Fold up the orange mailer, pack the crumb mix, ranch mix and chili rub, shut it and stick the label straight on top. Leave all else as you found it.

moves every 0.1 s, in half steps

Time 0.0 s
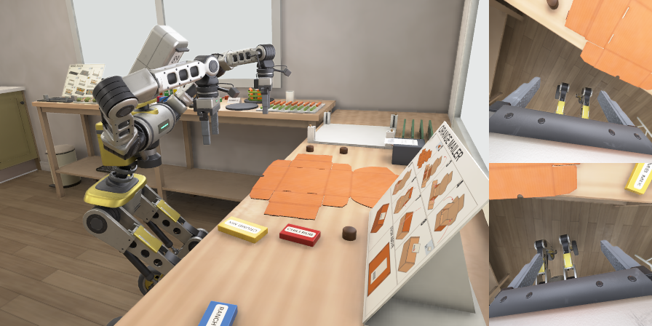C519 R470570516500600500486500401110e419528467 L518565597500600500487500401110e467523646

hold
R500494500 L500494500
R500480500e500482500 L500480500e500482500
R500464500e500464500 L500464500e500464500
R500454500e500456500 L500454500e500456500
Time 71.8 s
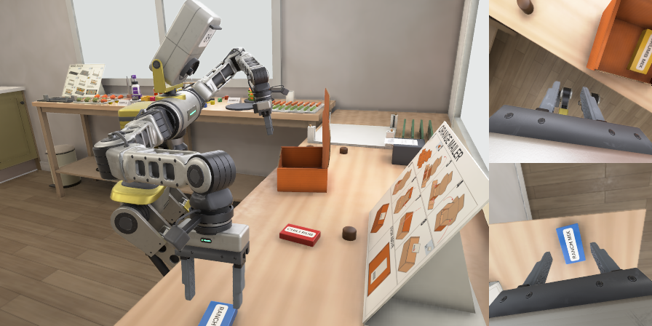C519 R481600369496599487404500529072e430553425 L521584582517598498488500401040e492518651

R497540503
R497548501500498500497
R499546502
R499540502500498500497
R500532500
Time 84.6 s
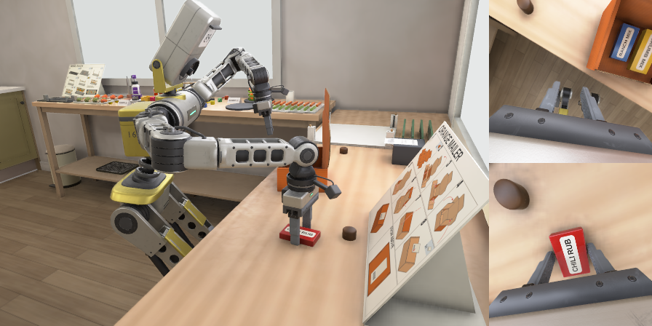C519 R528614440500600500448500415061e457553430 L521584582517598498488500401040e492518651

R500500500500500500497
R500500500500500500497
R500500500500500500497
R500500500500500500497
R500500500500500500497
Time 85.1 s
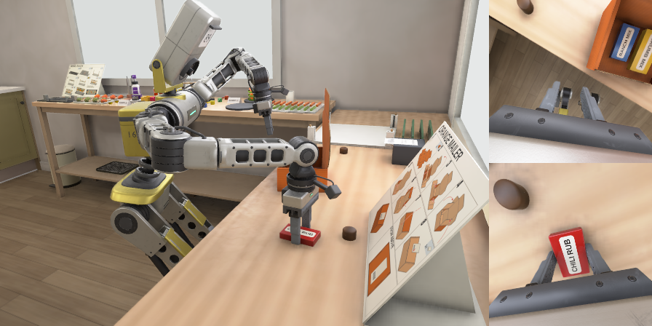C519 R528614440500600500448500415054e457553430 L521584582517598498488500401040e492518651

R500500500500500500497
R500500500500500500497
hold
R500500500500500500497
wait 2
R500492500
R500478500
R500456500
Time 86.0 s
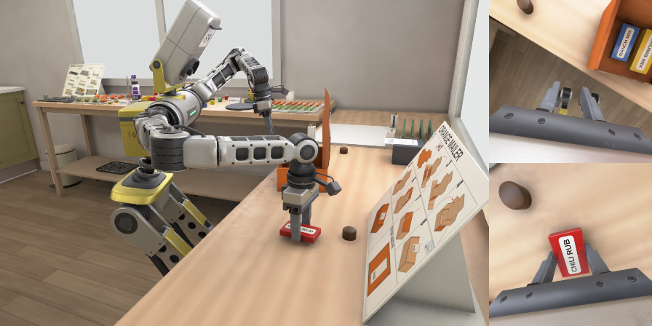C519 R528611440500600500448499415053e457552430 L521584582517598498488500401040e492518651

R500442500
R499460502
hold
R500500500
hold
R500494504
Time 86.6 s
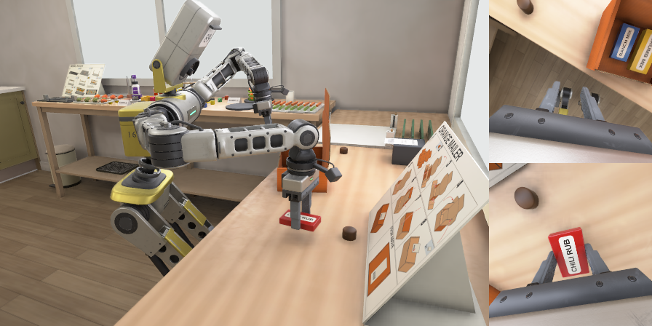C519 R528604440500600500448500415053e457550430 L521584582517598498488500401040e492518651

R505472527500496500500
R509448555500492500500
R512452580500490500500
R515468596500488500500
R516478603500488500500e542482525
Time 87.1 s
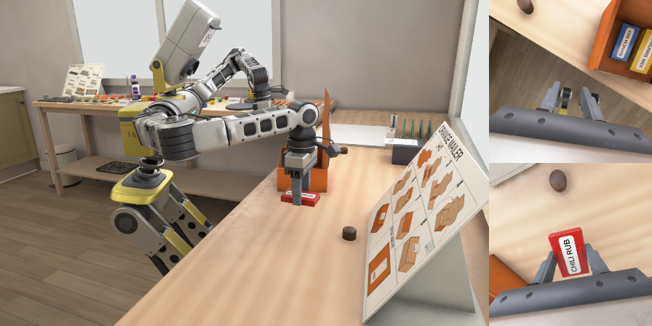C519 R531595456500600500455500411053e463547433 L521584582517598498488500401040e492518651

R516480605500488500500e546476531
R514480604502486501500
R516478603502486501500
R516480605500486500500
R516480605500486500500
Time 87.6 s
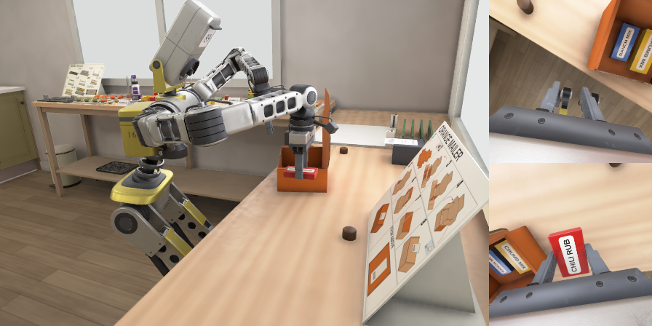C519 R535589482500600500465500406053e477542444 L521584582517598498488500401040e492518651

R516480603500488500500
R516482603500488500500
R516484605503486499500
R515488602503486499500e546484571
R514498597500488500500e539488571
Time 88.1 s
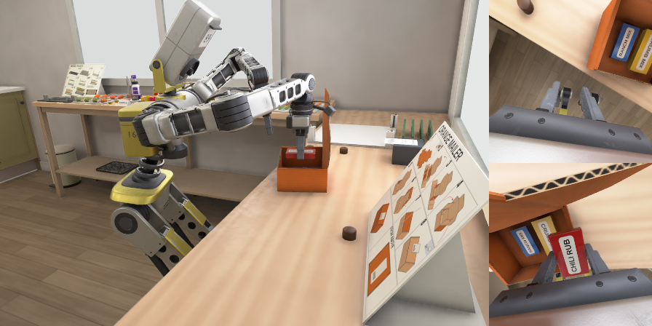C519 R540584514500600500478500402053e491538461 L521584582517598498488500401040e492518651

R514506587500490500500e534496567
R508508557500492500500
R503504527
R501500509
hold
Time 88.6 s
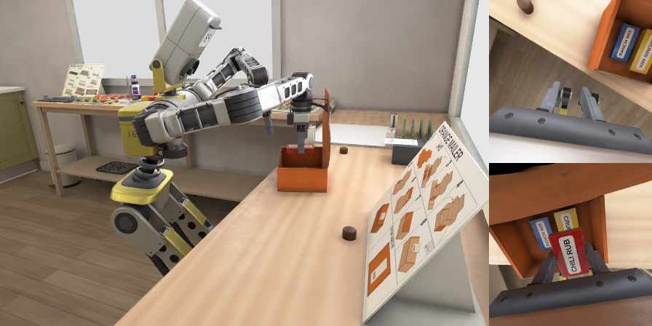C519 R542586527500600499484499401053e496537472 L521584582517598498488500401040e492517651

hold
hold
R511536498
R521574495
R519592496
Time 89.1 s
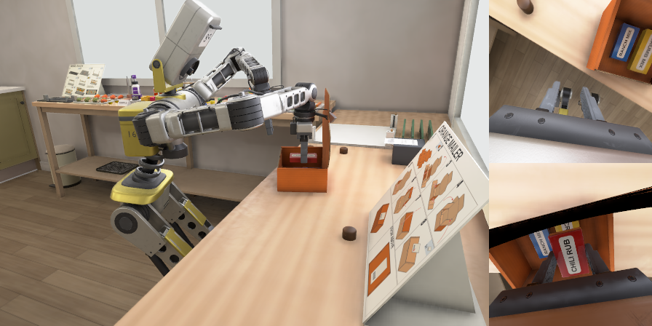C519 R545596527500600500484500401053e497541472 L521584582517598498488500401040e492517651

R511586500501498498500
R506564500
R505538498
R504516500
R502506501500500500506
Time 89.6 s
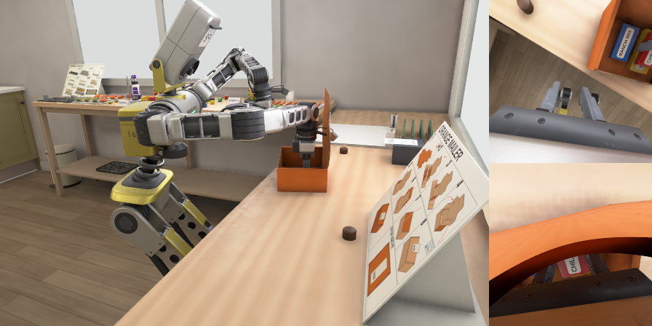C519 R546609527500600500485500401053e498549472 L521584582517598498488500401040e492517651

hold
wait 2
R500498500
R500488500
R498474499
R496452500
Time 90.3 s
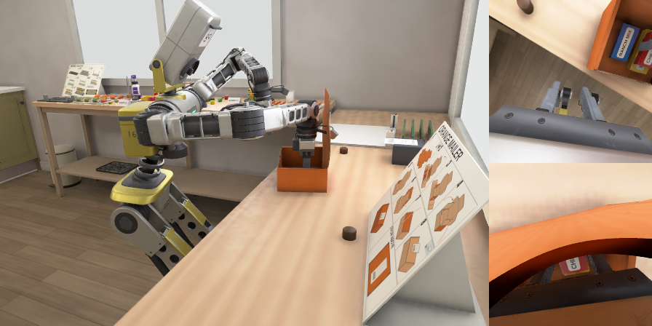C519 R546606526500600500485500401059e498548472 L521584582517598498488500401040e492517651

R496440500
R496458500
R500486500
hold
R500500500
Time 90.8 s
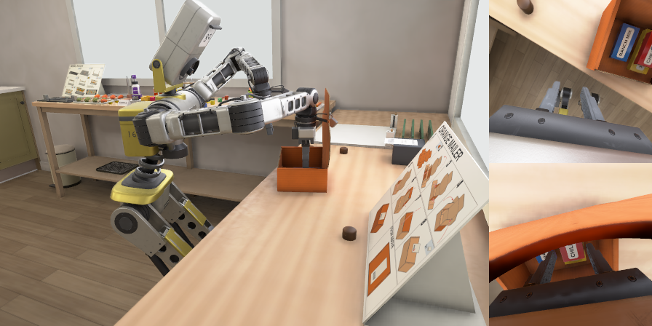C519 R545597527500600500485500401059e498544472 L521584582517598498488500401040e492517651

R496494499 L503498499499498502500
R488460491 L512488496493488508500
R479428483502502501500 L521478495487478517500
R480436473509512505500 L524474494485474522500
R486464465515524510500 L524476492483474521500
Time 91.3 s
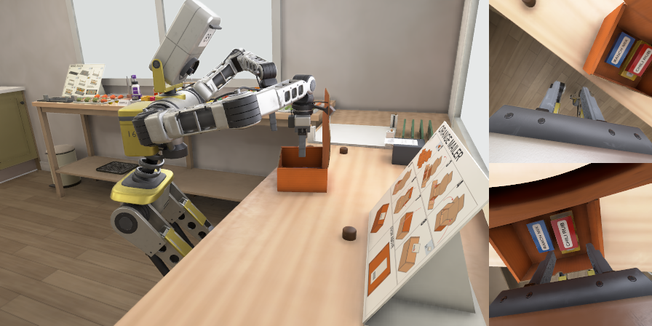C519 R542586523499600503481502402059e495539468 L524580581507599492502492400040e493519652

R492482460517530513500e477498459 L527476491484476520500
R492486460518530513500 L527474491484476520500
R492486460519530512500 L526474493486474520500
R492486459519530512500 L526474493486474520500
R492486459519530512500 L526474493484474520500
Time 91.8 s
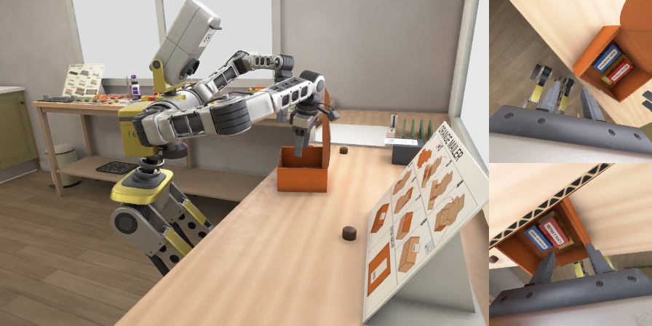C519 R539582512491597522453515413059e488541456 L532573579491597477528480406040e495521651

R494486459519530512460 L526476493483474521504
R494488459519530512460 L526476493485474522500
R492486459519530512460 L526476493486474520500e508502490
R492486459517530511481 L524474492484474520500e505500491
R492488460517528511500 L524474492484474520500
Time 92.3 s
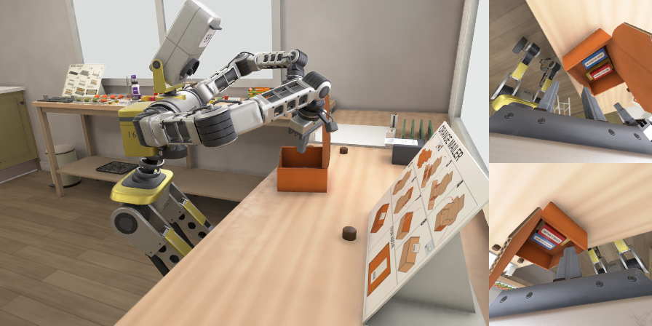C519 R537578501491590542429523434000e480544446 L539566577480589459555476420044e498523649

R492488460519528512500 L526474493486474520500
R492486459519530512500 L527476491486474520500
R495486457519530512500 L527476491484474520500
R500486461519530512500 L529478492483474521500
R510486463519530512500 L531480492483474521500
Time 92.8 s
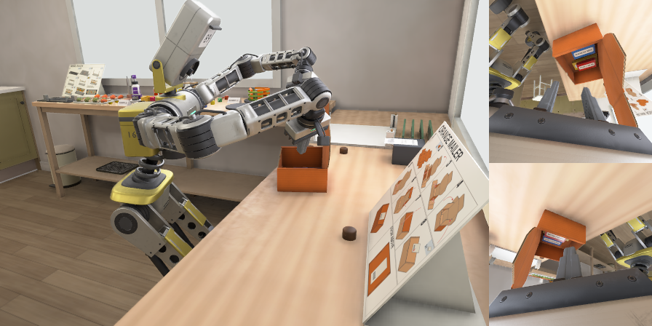C519 R536574490496580559411524461000e471548438 L546559575476578442577479440044e500526647

R517486466519530512500 L531484491486474520500
R527488474519530512500 L533486491486474520500
R537490482519528512500e503496503 L534488489484474520500
R542492490519528512500e512498507 L536490490484474520500
R544492497517530511500 L535492492483474521500
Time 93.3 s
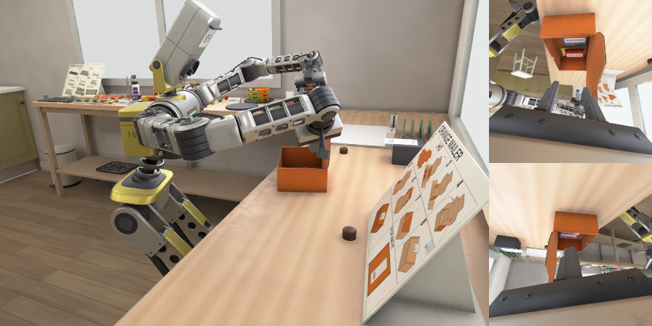C519 R544571483506568573402518492000e470548437 L556555572479563426592489464044e503530645

R544496497517530511500 L536494490483474521500
R544494497519530512500 L538498489486476520500
R543494499519530512500 L551494485488480515500
R542496497517530511500 L558494484492486510500
R540496496517528511500 L538496489496492505500
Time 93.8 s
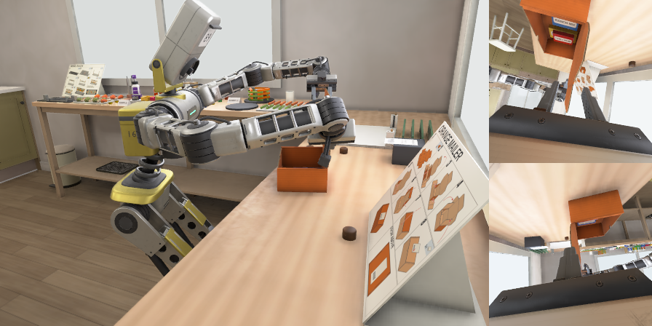C519 R556569482521556580403505522000e473551439 L568554569485550415599501484044e509534638

R535496498516526508500
R523494500510518506500
R511496500506508502500
R504500500
hold
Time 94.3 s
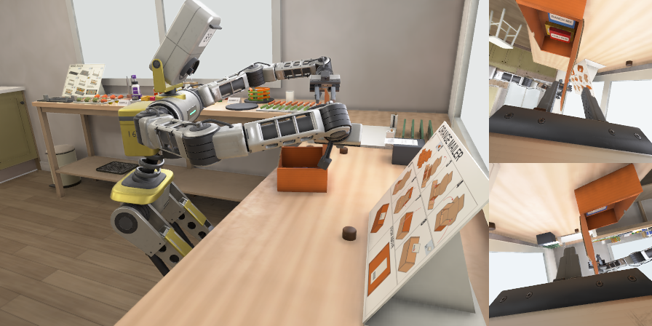C519 R561568482530550581406498535000e474552440 L570553568486550414599502485044e509535637

R500500500 L500500500
hold
R500502504 L500504496
R504508523500490500500 L493522467
R505516543500482500500 L486540441e505506493
R507520550500480500500 L486544435e507506488
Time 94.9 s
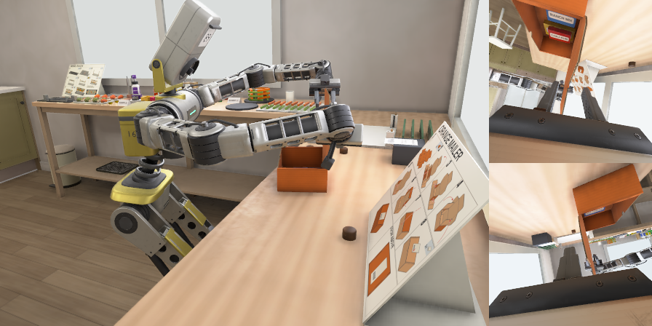C519 R562570487524550583404498529000e477553443 L568558561486550415599501485044e510535636

R506518547500482500500 L489534444500500500478e510508485
R500512539500484500500 L494520466e506506490
R493508525500486500512 L498508489500500500464e504502495
R476502517500492500500
R462500515500498500540
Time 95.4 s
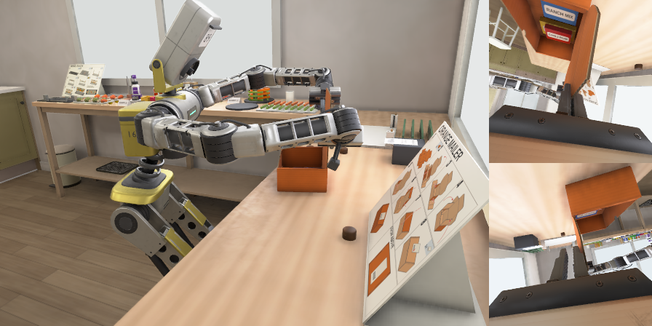C519 R561573496513550586401498516012e482554447 L567563553486550415599502484002e511537634

R465500514500500500532
R474500518499498502506
R487500527499496502500
R497500535500494500500
R504500551
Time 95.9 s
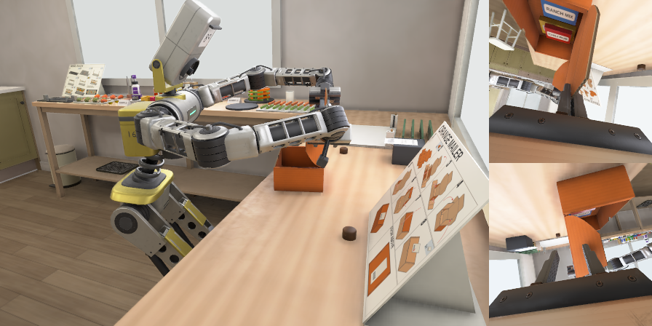C519 R555573502511550586401498514045e479555444 L566563554484550415598502483003e511537634

R509500561500496500495e522492521 Le498500506
R513500561500496500500
R516498553502496501480
R518500532502496501500
R514500518500494500479
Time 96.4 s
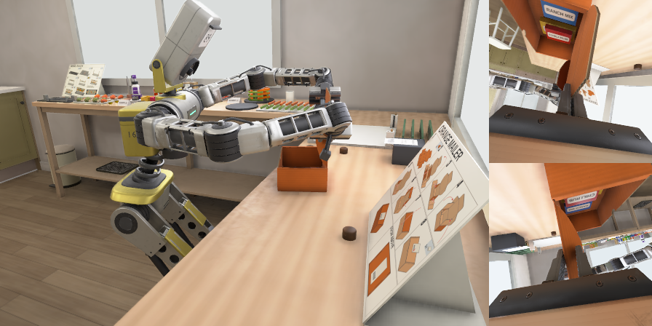C519 R559573515507550586400498509021e485554450 L567563554486550415599502485002e511537634

R511500504
R504500501 L500500496500500500524
L499498497500500500500
L502494507
L507482533
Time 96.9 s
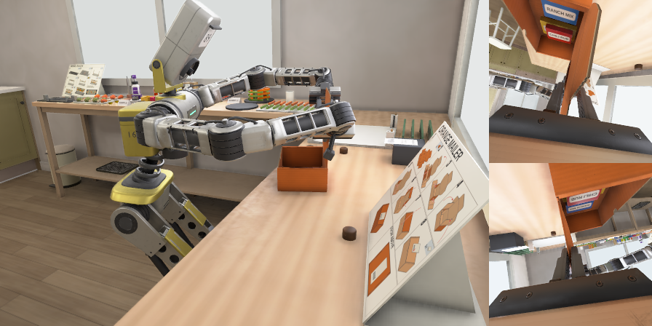C519 R560573515506550586400498508006e487554452 L567563554486550415599502484026e511537634

L512470554500500500484
L525470563
L537482559500500500485
L534522541
L523558524
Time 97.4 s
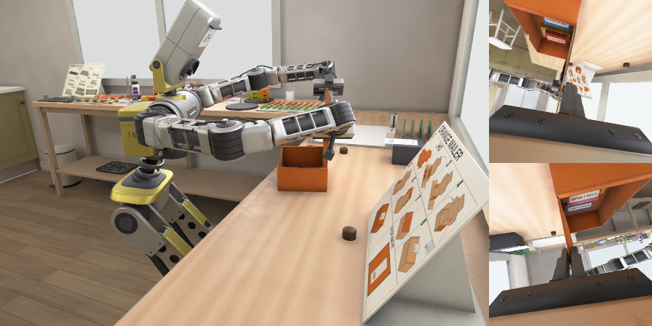C519 R560573515506550586400498508006e487554452 L574559569486550415599502485000e512538633

L508574512e504530506
L494570504500500500512e496520522
L471544502
L454516502500500500532
L458502499
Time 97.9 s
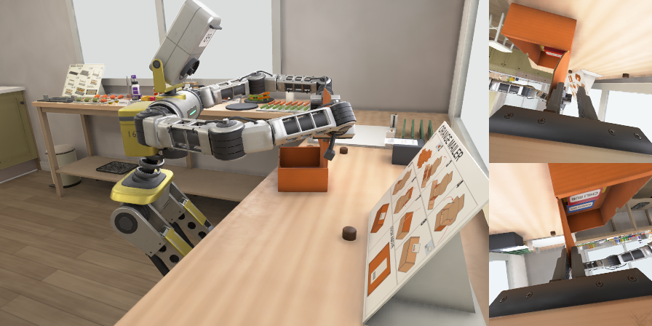C519 R560573515505550586400498506006e487554452 L570573570486550414599502485041e509542641

L469500490500502500505
L481500478
L486500465500504500500
L488500448500506500500
L490500436502506501494
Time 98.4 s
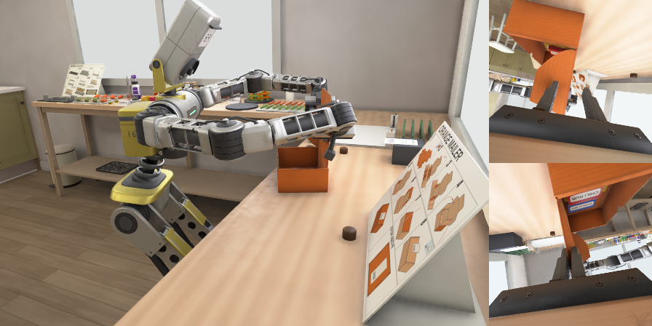C519 R560573515505550586400498507006e487554452 L565573564484550415598501483046e509542642

L495500436500504500500
L501498442500504500478
L506500462500504500500
L510500478500504500480
L509500493
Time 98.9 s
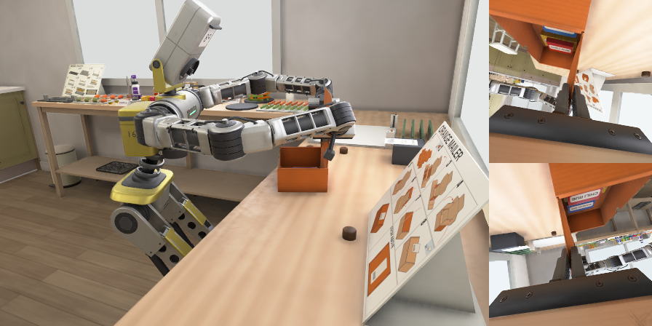C519 R560573515506550586400498509006e487554452 L565573553480550416598502478007e512542633

R498500506501500496500 L503500497499502497500
R486500508498498482500 L492500499496500483500e488490525
R476502508497498469500 L480502501494500470500
R469504509495498464500 L473504503495500464500
R471506508493498461500 L473506503493500461500
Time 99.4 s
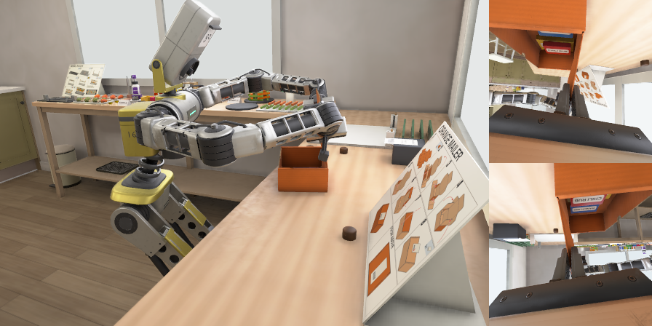C519 R556574515517550585402517509006e480555444 L562573553489551414596483478006e509540642

R471508508493498461500 L474510501493500461500
R473510509494498466524 L476510501495500464500
R478508507497496480500 L485508501496500477500
R485502499498498493526 L494504498
R484490475
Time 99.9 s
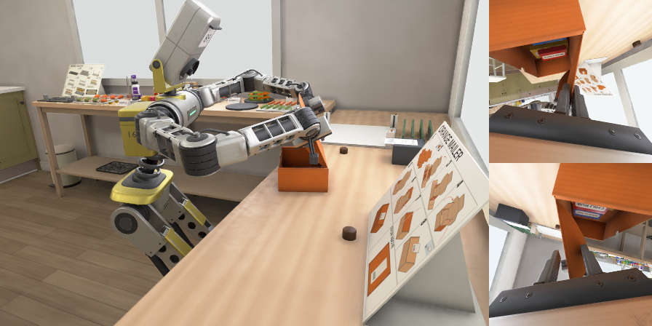C519 R550575516528548583409541507040e471557438 L557575554502548412589459480006e503542651

R477478453
R472466434
R468460428499500502534e456482475 L499502502499502497500
R465456450491502512500 L491506501499502487500
R464456482481504521500 L484512502497500473500
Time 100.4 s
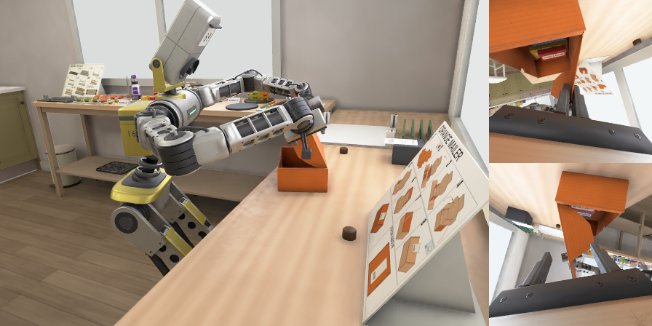C519 R542566501527551581408538507074e461553432 L556575554503547412587455479006e503542652

R465458502477506526500 L481516505495500468500
R465460508477508526500 L481518505495500468500
R467474524477506526500 L481518504495500468500
R474486541477506526500 L481520504497500469500
R483498551477506526500 L483520504497502469500
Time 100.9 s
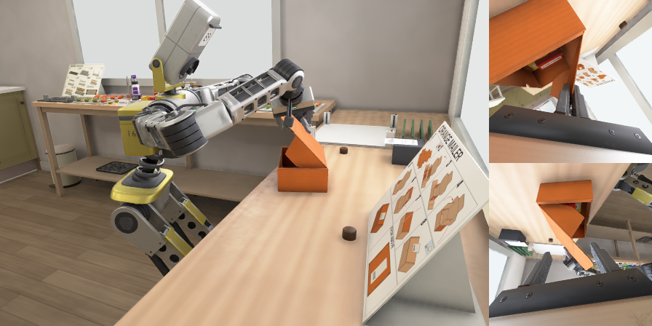C519 R533557506517573567402516507074e465543435 L551579555518539410569430483006e497548661

R490504554477508526500e546458541 L485520505496502471500
R499506558477508526500e552460550 L492514503498500482500
R506506558477506526500e554458559 L497506501
R508506557480506524500e556462566
R508506557481506523500
